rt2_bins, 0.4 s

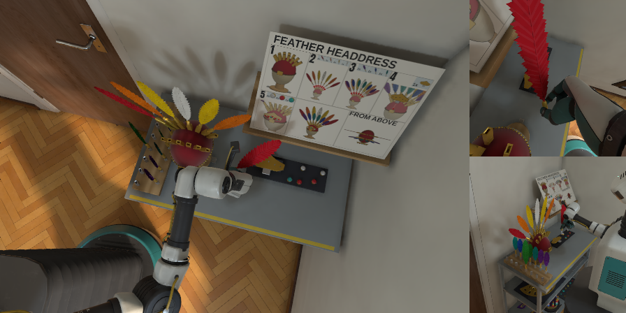R 470 -585 245, 46 29 -84, -17 -90 -40, 1, tips 16 36 124, 16 57 126, 7 45 63, -10 43 56, -22 42 51. Base. Camera 245 -603 1171, 28 2 -96, 12 -99 1

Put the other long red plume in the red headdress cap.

0 153 133 134 154 99 157 255 127 128 128 128 128 128 128 128 128 128 128 128 128 128 128 128 128 128
